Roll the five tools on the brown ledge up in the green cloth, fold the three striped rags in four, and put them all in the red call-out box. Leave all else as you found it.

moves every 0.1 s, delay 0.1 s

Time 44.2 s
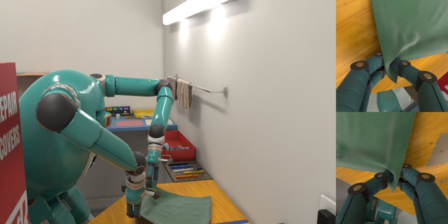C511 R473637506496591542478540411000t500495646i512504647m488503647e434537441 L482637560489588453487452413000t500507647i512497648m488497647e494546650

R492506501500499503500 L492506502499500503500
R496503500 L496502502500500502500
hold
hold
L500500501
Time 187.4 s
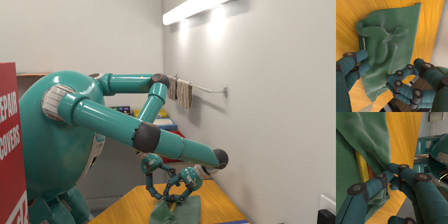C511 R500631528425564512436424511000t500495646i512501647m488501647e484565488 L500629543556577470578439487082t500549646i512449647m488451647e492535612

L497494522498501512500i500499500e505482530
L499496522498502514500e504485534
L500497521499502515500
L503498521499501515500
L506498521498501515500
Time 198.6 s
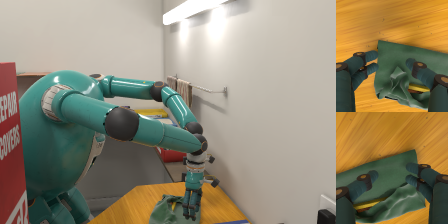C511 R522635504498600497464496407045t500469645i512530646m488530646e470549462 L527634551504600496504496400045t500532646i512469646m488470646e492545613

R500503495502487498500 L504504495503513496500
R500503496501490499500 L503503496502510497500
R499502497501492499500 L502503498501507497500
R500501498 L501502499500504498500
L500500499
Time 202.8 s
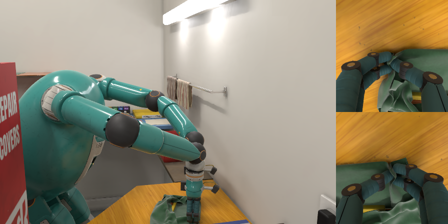C511 R523642506500600500483500401000t500494642i512510644m488507644e470554463 L528642546504600499483500401000t500506641i512491644m488493643e487555603

Rt500497502i500502501m500502501 Lt500503502m500498502
Rt500497502i500502502m500502501 Lt500503502i500499502
Rt500497502i500503502m500502501 Lm500497502
Rm500502501 Lt500503501
Rm500502501 Lt500502501
Rt500498501 Lt500502501i500498501
Rt500502500i500500501m500499500 Lt500498500i500501500m500500501
R500503501t500508497i500495499m500494498 L500504499t500492497i500506498m500505499
Rt500514493i500490496m500489495 L500503498t500486493i500511495m500510496
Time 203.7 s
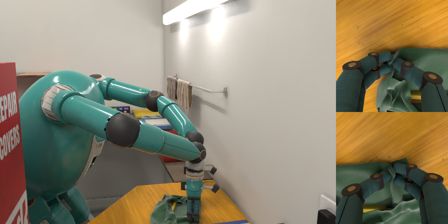C511 R523642507500600500483500401001t500491644i512510645m488509645e470554464 L528641545504600499483500401000t500509644i512492645m488492645e487555602

R500502502t500514493i500489496m500488495 L499503498t500486493i500512495m500510496
L499502498
hold
R500502501
hold
Lm500509496
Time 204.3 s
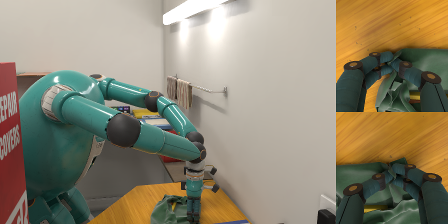C511 R523642508500600500483500401000t500494643i512508644m488507645e471554464 L528642544504600499483500401000t500507643i512493645m488495644e486555601

hold
Ri500490496
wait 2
R499500500 L500501500
R499498500 L499498500
R499495500500500499500 L499495500
R498492500 L499493500
R497491500500500498500 L498491500
R496491500 L498491501501499500500
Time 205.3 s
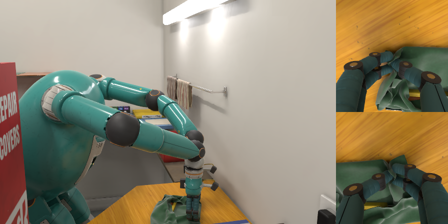C511 R522640508501600500483500401000t500494643i512508644m488506645e470553463 L527640544504600499483500401000t500507643i512493645m488495644e487553602

R497490500500500499500 L497491501
R496491501500500499500 L497491501
R495491500499500499500 L496491501
R495492500499500499500 L495492500
R494492501500500499500 L495492500
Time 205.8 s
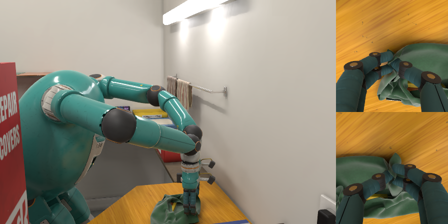C511 R520634508503600500483500401000t500494643i512508644m488506645e468549460 L526635545504600500484501401000t500507643i512493645m488495644e489548604

R493492501 L494492501500500499500
R493492501500500499500 L493492502
R493493501 L493493502
R493493501500500499500 L493493502500500499500
R493493501 L492493501
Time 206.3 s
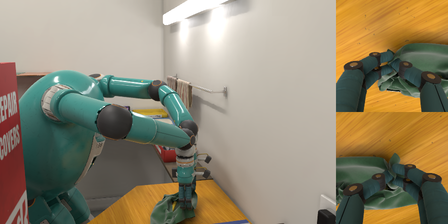C511 R516630508505600499483500401000t500494643i512508644m488506645e465547458 L522630545505600500484501401000t500507643i512493645m488495644e490543607

R492493502500500499500 L492493501499500499500
R492493501 L492494501499500499500
R492494501499500498500 L492495502500500498500
R491495502 L492494501500500498500
R491495502500500498500 L491494501500500498500
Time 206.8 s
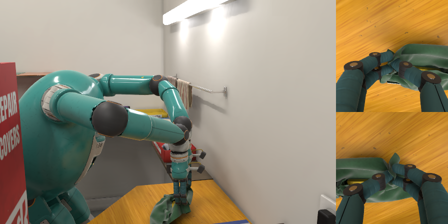C511 R512626509508600499483500401000t500494643i512508644m488506645e463544456 L518627546508600499484500401000t500507643i512493645m488495644e491537610

R491495501500500497500 L490495502500500498500
R490495501 L490495502500500498500
R490495502500500498500 L491495502499500498500
R491495501499500498500 L491495502499500498500
R491495501499500498500 L491495502500500498500
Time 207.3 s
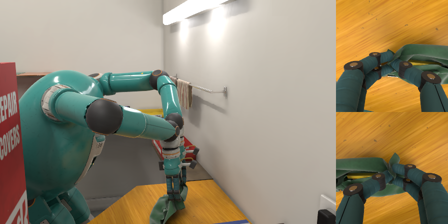C511 R508624510512599498483500401000t500494643i512508644m488506645e460542453 L513624547512599498484500401000t500507643i512493645m488495644e491532612

R492494501 L491495501
R492494501500500499500 L492494501500500499500
R492494502500500498500 L493494501500500498500
R493495501 L493495501
R495496500 L494496501500500499500
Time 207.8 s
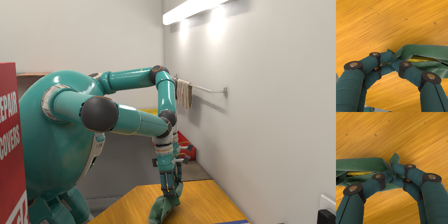C511 R503620511516599498483500401000t500494643i512508644m488506645e457540451 L509620547516599498484500401000t500507643i512493645m488495644e491527613

R497497501 L497497500
R498498501500500499500 L499498500
hold
hold
hold
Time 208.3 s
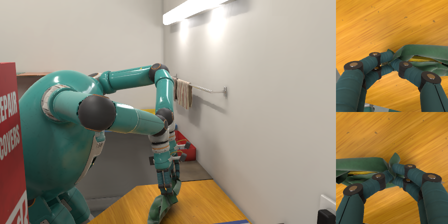C511 R501619511517598497483500401000t500494643i512508644m488506645e456539451 L507619548517599498484501401000t500507643i512493645m488495644e491525613

hold
hold
hold
hold
hold
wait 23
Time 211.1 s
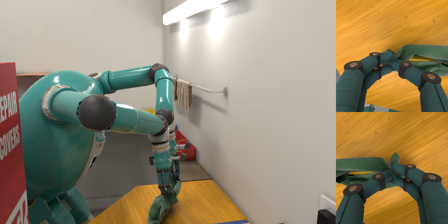C511 R501619511517598497483500401000t500494643i512508644m488506645e456539451 L507619548517599498484501401000t500507643i512493645m488495644e491525613

hold
hold
hold
hold
hold
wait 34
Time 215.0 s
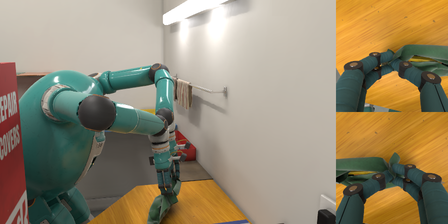C511 R501619511517598497483500401000t500494643i512508644m488506645e456539451 L507619548517599498484501401000t500507643i512493645m488495644e491525613

hold
hold
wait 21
R499499500 L498499501499500500500
R497498501501499500500 L497498501
R494497501502499500500 L496496501498501500500
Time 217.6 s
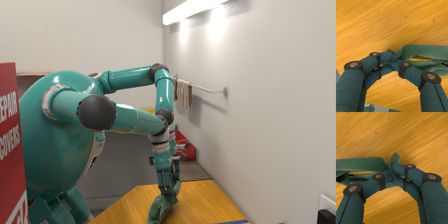C511 R501619511517598497483500401000t500494643i512508644m488506645e456539451 L507619548517599497484500401000t500507643i512493645m488495644e491525614

R493497501503500500500 L494496502497501501500
R492496501503500501500 L492496502497501501500
R490496501503499501500 L491497502497501501500
R490497501503499500500 L491497502497500501500
R490499501503500500500 L491498502497500502500e500494506
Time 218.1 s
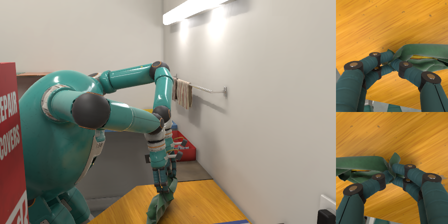C511 R497617512517599502485505401000t500494643i512508644m488506645e452537449 L503617548516598492482495402000t500507643i512493645m488495644e491523618

R490500501502500501500 L492499502
R490500501i500490496 L491501502499501501500
R490501502501500501500e498496500 L490502502
R490503502 L490503502
R490503501t500514493 L490503502500500501500
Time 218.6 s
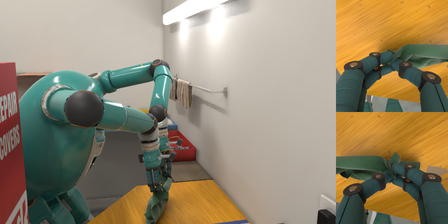C511 R491617513516599506485508402000t500493643i512508644m488506645e449536447 L498617549513598489481491402000t500507643i512493645m488495644e491521619

R490504501 L489504501
R491504502500500501500 L491504501
R491504502i500489496 L491504501
R492505501m500489495 L491505502
R492506501 L492506502
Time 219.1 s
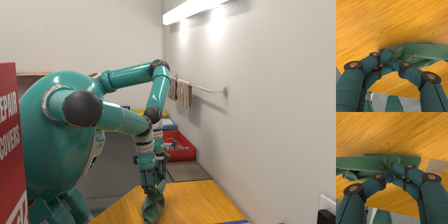C511 R487619513515599506485508402000t500494643i512508645m488506645e448536447 L493619550513599489482491402000t500507643i512493645m488495644e491521619

R492507501 L492507501
R493507501 L493507501
R494507501 L494507502
R494507501 L495507502
R495506501 L496506501
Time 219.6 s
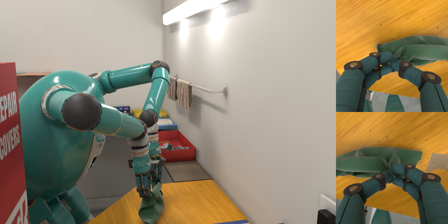C511 R482623514515599506485508402000t500494643i512508645m488506645e447538446 L489623551513599489482491402000t500507643i512493645m488495644e491522618

R497504500 L497504500
R499502500 L498502500
R500501500
hold
hold
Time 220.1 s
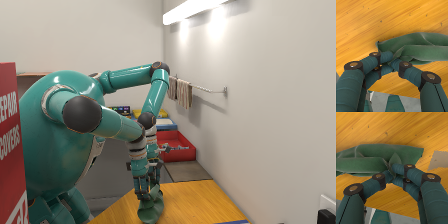C511 R481624514515599506485508402000t500494643i512508645m488506645e448539446 L487624551513599489481491402000t500507643i512493645m488495644e491523617

hold
hold
hold
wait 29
R498501500 L499501500500500501500
R496502500501500501500 L497503500
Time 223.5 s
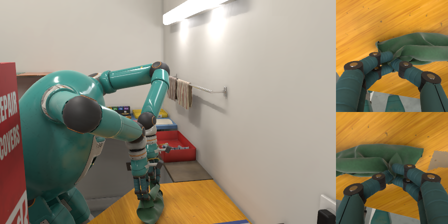C511 R481624514515599506485508402000t500494643i512508645m488506645e448539446 L487624551512599489481491402000t500507643i512493645m488495644e491523617

R495504501502499502500 L496504500499499502500
R494505501502499502500 L494505501499500502500
R493506501502500502500 L494506501499500503500
R492507501502500502500 L493507501499500503500
R493508501503500502500 L493507501498500503500
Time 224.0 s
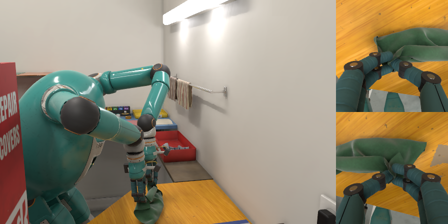C511 R477627515512599509485511402000t500494643i512508645m488506645e446540446 L484627551508599487482489402000t500507643i512493645m488495644e492526618

R493508501503500502500 L493508502498500503500
R493508501 L494508502499500503500
R494508501501500501500 L494508501500500502500
R494508501501500502500 L494508501500500501500
R494509500 L494509501500500501500
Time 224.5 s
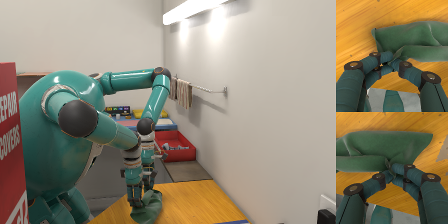C511 R474632515509599513485514402000t500494643i512508645m488506645e445542445 L481631552504599485483486402000t500507643i512493645m488495644e493529619

R495509501500500501500 L495510501500500502500
R495509501500500501500 L495510501
R496509501 L496508501500500501500
R496508501500500501500 L496508500e499503496
R497506500 L497507500
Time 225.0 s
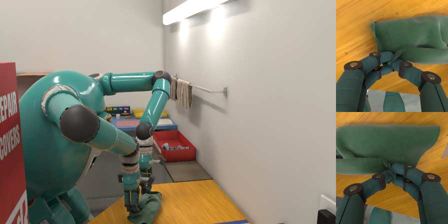C511 R471637516507599513484514402000t500494643i512508645m488506645e446545445 L478636553501599485483486402000t500507643i512493645m488495644e493533618

R498505500 L498505500
hold
hold
hold
hold
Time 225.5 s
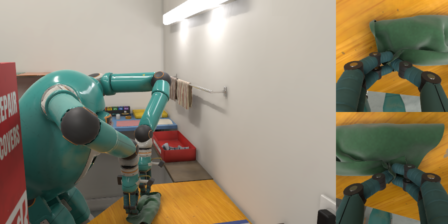C511 R470638516506599513484514402000t500494643i512508645m488506645e446546445 L477638553501599485483486402000t500507643i512493645m488495644e493534617

hold
hold
hold
hold
hold
R500500499t500513493i500490496m500490496 L500500501t500488494i500510496
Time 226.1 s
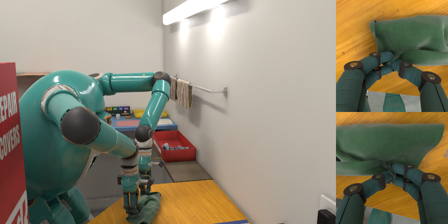C511 R470638516506599513484514402000t500494643i512508645m488506645e446546445 L477638553501599485483486402000t500507643i512493645m488495644e493534617

Rt500503497i500499498m500499498 Lt500497497i500501498m500500499
R499500498t500488501i500511501m500512501 L500500502t500512501i500488501m500487502
R498500498t500480502i500518502m500519502 L499500503t500520502i500481502m500480502
R498500498t500480502i500517502m500519502 L499500503t500520503i500482502m500481502
R498499497t500489501i500510501m500511501 L499499503500500501500t500511502m500489501
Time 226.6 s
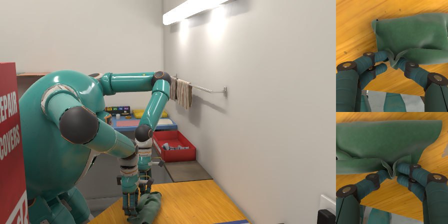C511 R470638515506599513484514402022t500480645i512520646m488519646e446546445 L477638554501599485483486402023t500520644i512481646m488481646e493534618

R499499497 L499499504i500496500
R499500497m500501500 L499500504
R498500498 L500500503
R498499498 L500499502
R499499498 L500499502
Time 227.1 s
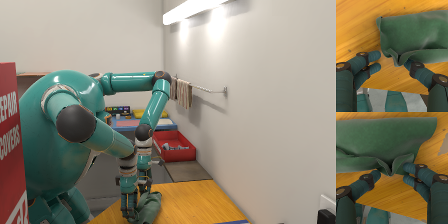C511 R469638514506599513484514402036t500473645i512526647m488526647e444545444 L477638555501599485483486402036t500528646i512474646m488474647e493534619

L500500502
hold
hold
hold
hold
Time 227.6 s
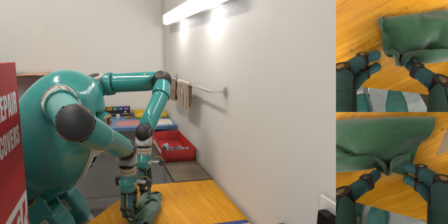C511 R469638513506599513484514402036t500473645i512526647m488526647e443544444 L477638556501599485483486402036t500528646i512474646m488474647e494533620

hold
R498495498500500504500t500493500i500507500m500507500 L497494502502500502500t500506500i500493500m500493500
R496489497499500507500t500485500i500516500m500516500 L495488504503500503500t500515500i500485500m500485500
R497485497499502508500t500480500i500521500m500521500 L495485504503498504500t500520500i500479500m500479500
R497485497498504509500 L496485504504495505500i500484500m500484500
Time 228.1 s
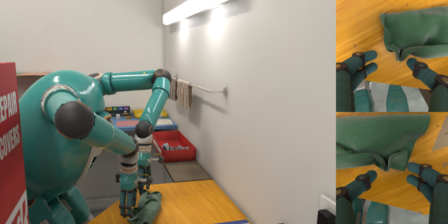C511 R468635512501599512483512402049t500466645i512532647m488532647e443542444 L476635557498599488484487402049t500534646i512468646m488468647e493532620

R500486496497510506500 L499486502504490504500
R503489497496515502500e503492502 L502489500503485501500
R505491498496517501500 L504491498503483499500e497490493
R507491498496518500500t500499500 L505492498503482499500e497490494
R508492498495518500500 L507492498503482499500e497492494
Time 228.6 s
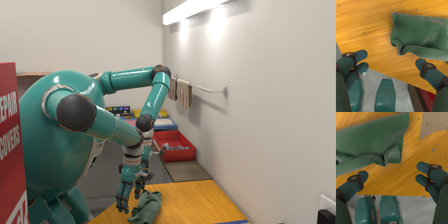C511 R469628511495600508459505409079t500452645i512548647m488548647e444538445 L476628558497600493508494401079t500548646i512452647m488452647e493527620

R509494499495517500500 L507494498503482500500e498494496
R510495499496517501500 L508495498503482499500
R510496500496518500500 L508495498502483499500
R509497500496518500500 L507497498502483499500
R508498499496517500500 L508498498503482499500
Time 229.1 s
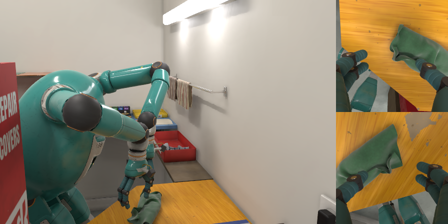C511 R474625510496600501431498428080t500451645i512548647m488548647e448538446 L480625557499600497541498409079t500548646i512452646m488452647e492523618

R507499499496517500500 L507499498503482499500
R506499499497518500500 L506499498502482500500
R505500499499518500500 L506500499500482500500
R504500499500518499500 L505500499500482500500
R504500499500518499500 L505500499500482500500
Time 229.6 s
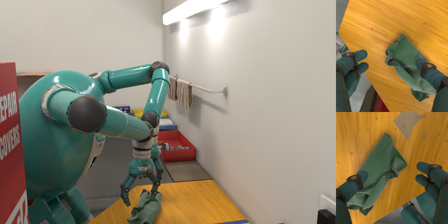C511 R477625509496600498411495454080t500451645i512548647m488548647e450540448 L483624556500600500570500428079t500548646i512452646m488452647e491523616

R505500498500518499500 L505500499500482500500
R504500499500518499500 L506500499500482499500
R503500499500518499500 L506500499500482499500
R503500499500518499500 L505500499500482500500
R504500499500518498500 L504500500500483500500e498495497
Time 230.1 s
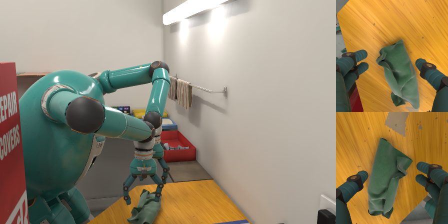C511 R479624509497600499401497488080t500451645i512548647m488548647e449540447 L486624555500600500590500456079t500548646i512452646m488452647e491523615

R503500499500516498500 L504500500500484500500
R502500499500514499500e499497499 L503500499500486500500
R502500500500511500500 L502500499500489500500
R502500500500508500500 L502500500500492500500
L502500500500495500500
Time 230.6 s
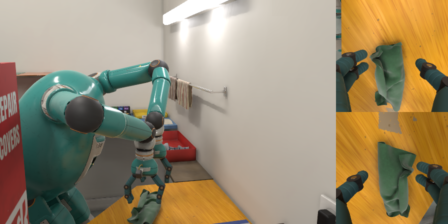C511 R481624508499600500401499514080t500451645i512548647m488548647e449540447 L488624555500600500598500481079t500548646i512452646m488452647e490521614

R500500500500501499500
hold
R500500500500500500500
Rt500496500i500504500m500504500 L500500499t500504500i500496500m500496500
R504500502t500487500i500512500m500513500 L503500496t500513500i500488500m500488500
R509500503501500500500t500480500i500520500m500520500 L508500493t500520499i500484500m500483500
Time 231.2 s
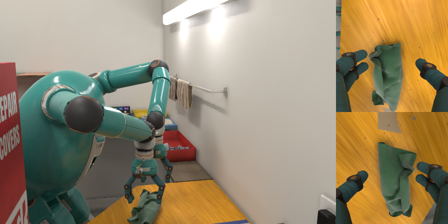C511 R481624508500600500401500516081t500450645i512549647m488549647e449540447 L488624555500600500599500484081t500549646i512451647m488451647e490521614

R514501505t500480500i500521500m500521500 L512501490499501500500t500519500i500480500m500480500
R517501507501500500500t500486500 L515501487m500486500
R519501508501500500500t500494500 L517502484499500500500i500491500m500492500
R520502508t500497500i500502500 L517502483498500500500t500505500m500497500
R519503508502500499500t500499500 L516502485498500500500t500503500
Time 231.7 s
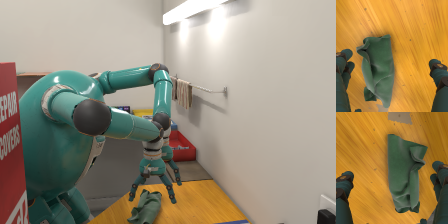C511 R488625511500600502401499516126t500426646i512573647m488574647e454542449 L495625549500600499599500483126t500572646i512427647m488427647e490526611

R517503508 L514503486498500500500
R514503507502500500500 L511504487
R512504506 L509504489498500500500
R510505506501500499500e507502505 L508505491
R507505505501500499500 L506505494498500500500
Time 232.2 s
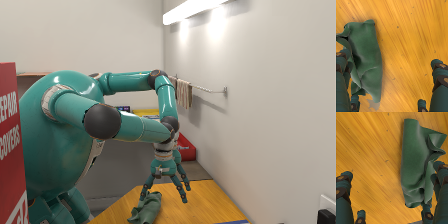C511 R497627515500600505401499516126t500424646i512574647m488574647e459546453 L502626541499600496599500483126t500575646i512426647m488426647e490532608

R504505505502500499500 L503506496
R502507504 L502506497499500500500
R501510503 L501507498
R500512503 L499508499
R500511502 L498508499
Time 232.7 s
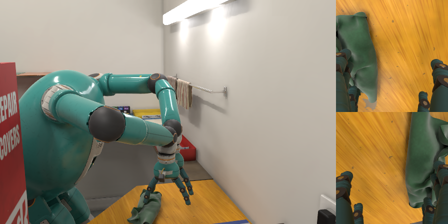C511 R499630518501600507401500516126t500424646i512574647m488574647e461548455 L504630539499600494599500483126t500575646i512426647m488426647e490536606

R500508502 L498506499
R500505501
hold
L500500500
hold
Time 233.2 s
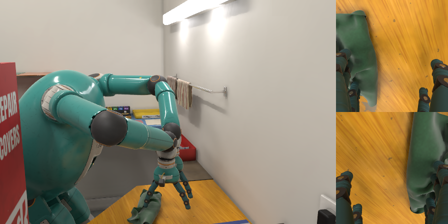C511 R500634519501600507401500516126t500424646i512574647m488574647e462550456 L503632539499600494599500483126t500575646i512426647m488426647e489538605

hold
R499500500 L499501500
R498500500 L498501501
R497501500 L497502501499500500500
R495501501500501500500 L496502501
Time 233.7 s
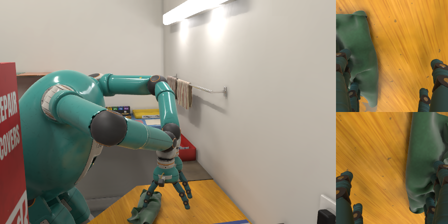C511 R499634519501600507401500516126t500424646i512574647m488574647e462550455 L503633539499600494599500483126t500575646i512426647m488426647e489538606

R494501501 L495503501
R495501501 L496502501
R495502501 L495502501
R495502501 L495502501
R495501501 L495503501
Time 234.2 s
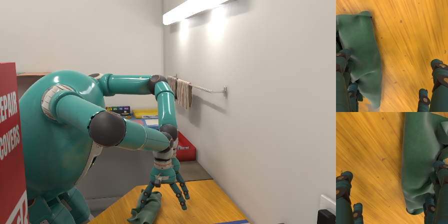C511 R496635519501600507401500517126t500424646i512574647m488574647e461551455 L500634539499600493599500483126t500575646i512426647m488426647e490537606

R495501501 L495502501
R494501501 L495502501
R494501501 L495502501
R494502501 L494502501
R495502501 L494501501
